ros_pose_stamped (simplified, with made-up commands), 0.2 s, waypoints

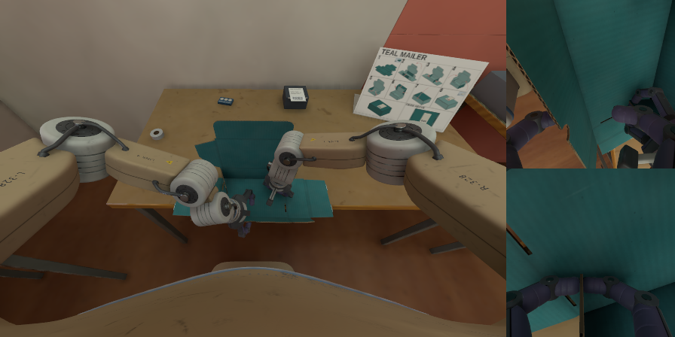R 423 -84 -1, 24 -1 -97, 44 89 10, 0, tips 0 -18 125, 0 -2 127. L 310 6 57, 31 -35 -88, 91 -15 38, 48, tips 0 30 130, 0 -34 131. Base. Head 0 55. Camera 87 1 631, 57 0 -82, 0 -100 0
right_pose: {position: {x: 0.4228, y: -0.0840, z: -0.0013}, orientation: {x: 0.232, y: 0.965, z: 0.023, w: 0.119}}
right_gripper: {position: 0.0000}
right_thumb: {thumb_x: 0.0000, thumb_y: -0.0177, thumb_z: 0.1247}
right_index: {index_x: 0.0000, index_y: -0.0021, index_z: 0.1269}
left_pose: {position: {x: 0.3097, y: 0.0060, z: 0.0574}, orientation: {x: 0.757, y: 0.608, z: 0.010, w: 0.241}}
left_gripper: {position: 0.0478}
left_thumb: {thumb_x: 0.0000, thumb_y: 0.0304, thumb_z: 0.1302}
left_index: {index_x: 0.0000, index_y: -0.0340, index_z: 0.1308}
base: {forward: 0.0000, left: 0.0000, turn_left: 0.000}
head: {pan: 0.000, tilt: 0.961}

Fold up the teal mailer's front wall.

right_pose: {position: {x: 0.4209, y: -0.0853, z: -0.0129}, orientation: {x: 0.233, y: 0.965, z: 0.027, w: 0.119}}
right_thumb: {thumb_x: 0.0000, thumb_y: -0.0128, thumb_z: 0.1261}
right_index: {index_x: 0.0000, index_y: -0.0116, index_z: 0.1230}
left_pose: {position: {x: 0.3310, y: 0.0034, z: 0.0660}, orientation: {x: 0.726, y: 0.649, z: 0.036, w: 0.224}}
left_gripper: {position: 0.0310}
left_thumb: {thumb_x: 0.0000, thumb_y: 0.0306, thumb_z: 0.1299}
left_index: {index_x: 0.0000, index_y: -0.0240, index_z: 0.1278}
base: {forward: -0.0002, left: 0.0000, turn_left: 0.000}
